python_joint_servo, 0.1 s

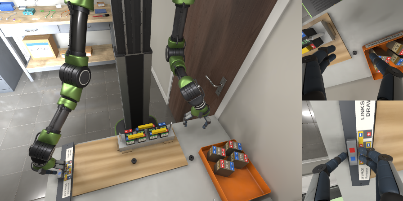R joints 36 22 43 -30 -51 -110, 459 -517 34, 0 20 -98, -1 98 20, 28, tips 0 -23 145, 12 22 147, -12 22 146. L joints -9 -8 105 -38 -81 -107, 455 229 194, 6 -1 -100, 47 88 2, 83, tips 0 51 146, 12 -49 147, -12 -49 147. Torso joints 844. Base. Camera 852 -163 901, -65 21 -73, 27 96 4
right.servo_j([0.624, 0.376, 0.744, -0.518, -0.883, -1.916])
right.gripper.move(0.028)
right.move_thumb(0.000, -0.023, 0.145)
right.move_index(0.012, 0.022, 0.147)
right.move_middle(-0.012, 0.022, 0.146)
left.servo_j([-0.157, -0.140, 1.838, -0.665, -1.409, -1.867])
left.gripper.move(0.083)
left.move_thumb(0.000, 0.051, 0.146)
left.move_index(0.012, -0.049, 0.147)
left.move_middle(-0.012, -0.049, 0.147)
torso.move(0.844)
base.move(0.000, 0.000, 0.000)

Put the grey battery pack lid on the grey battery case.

right.servo_j([0.621, 0.395, 0.682, -0.536, -0.844, -1.882])
right.gripper.move(0.019)
right.move_thumb(0.000, -0.018, 0.145)
right.move_index(0.012, 0.017, 0.147)
right.move_middle(-0.012, 0.017, 0.146)
left.servo_j([-0.165, 0.025, 1.656, -0.697, -1.675, -1.438])
left.gripper.move(0.084)
left.move_index(0.012, -0.050, 0.146)
left.move_middle(-0.012, -0.050, 0.147)
